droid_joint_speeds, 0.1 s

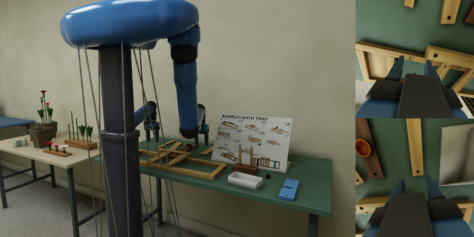R joints -19 9 97 -2 -95 13, 507 -80 884, 19 2 -98, 9 -100 0, 56. L joints 0 -8 119 0 -111 4, 378 215 897, 0 -1 -100, 7 -100 1, 56. Torso joints 741. Base. Camera -860 -769 1306, 83 53 -17, 53 -85 -2

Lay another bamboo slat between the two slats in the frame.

[0.17, 0.71, -1.09, 0.11, 0.07, 0.01, 0.40, 0.21, 0.15, -0.21, 0.00, 0.06, -0.21, 0.40, 0.000, 0.000, 0.000, 0.00]
